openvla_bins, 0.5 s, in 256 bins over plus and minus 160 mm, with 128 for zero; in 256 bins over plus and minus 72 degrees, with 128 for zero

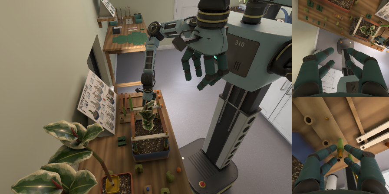R 22 60 1073, 6 76 65, 39 -62 68, 16, tips 19 -16 131, 19 17 131, -19 17 131, -19 -16 131. L 143 -49 414, 6 76 65, -45 -56 70, 30, tips 19 23 131, 19 -23 131, -19 -23 131, -19 23 131. Base. Camera 834, -6 -76 -65

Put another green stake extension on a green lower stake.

128 128 128 128 128 128 0 128 133 128 128 123 127 128 124 127 128 134 127 128 128 128 128 128 128 68 128 128 128 128 128 128 128 128 128 128 128 128 128 128 128
